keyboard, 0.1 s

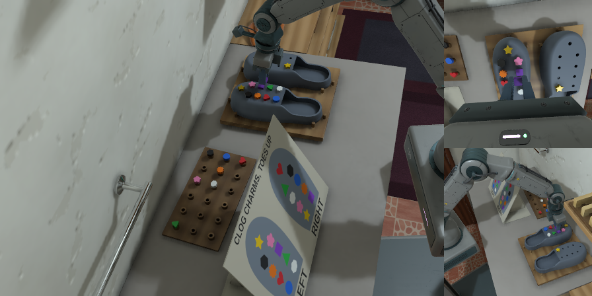R 28 1137 1189, -10 99 3, 31 0 95, 17. Base. Camera 1272, -6 77 63, 100 8 0

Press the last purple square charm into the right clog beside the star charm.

> d14 r1 w19 x3
